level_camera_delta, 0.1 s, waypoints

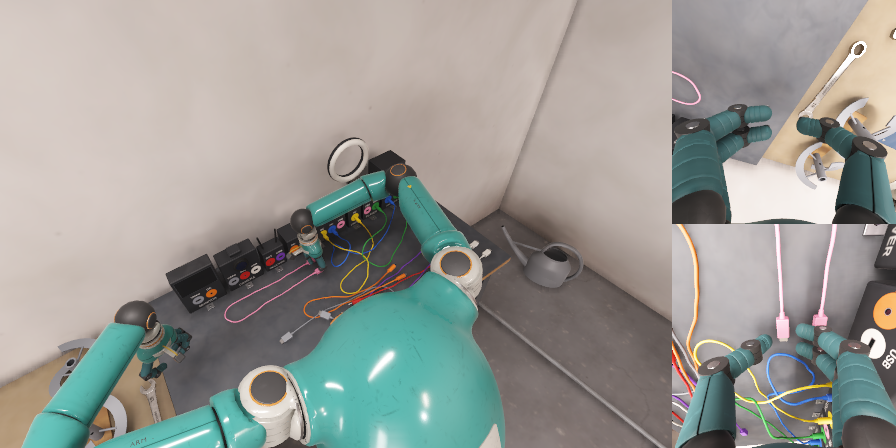R -119 944 730, 7 99 11, -58 -5 81, 26, tips 0 -22 145, 12 21 146, -12 21 146. L -463 848 366, -11 99 6, -52 -1 -85, 24, tips 0 21 130, 12 -20 131, -12 -20 131. Base. Camera 994, -4 72 69, 100 6 0

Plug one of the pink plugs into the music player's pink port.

R500526499500499500499t500502500i500498500m500499500 L500500500500500500501t500500500i500500500m500500500 B501500500
